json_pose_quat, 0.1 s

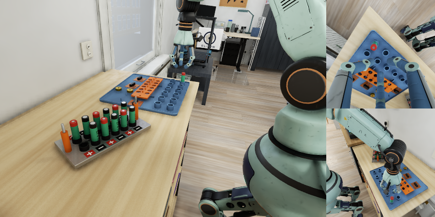R 374 -318 118, -1 1 -100, -29 96 1, 33, tips 0 -24 146, 22 12 147, -21 12 146. Base. Camera 168 508 353, 28 -83 -49, -93 -35 6
{"arm": {"position": [0.374, -0.318, 0.118], "rotation": [0.002, 0.144, -0.990, -0.007], "gripper": 0.033, "thumb": [0.000, -0.024, 0.146], "index": [0.022, 0.012, 0.147], "middle": [-0.021, 0.012, 0.146]}, "base": [0.000, 0.000, 0.000]}

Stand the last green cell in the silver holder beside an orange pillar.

{"arm": {"position": [0.369, -0.350, 0.103], "rotation": [0.002, 0.144, -0.990, -0.003], "gripper": 0.034, "thumb": [0.000, -0.025, 0.146], "index": [0.022, 0.013, 0.147]}}
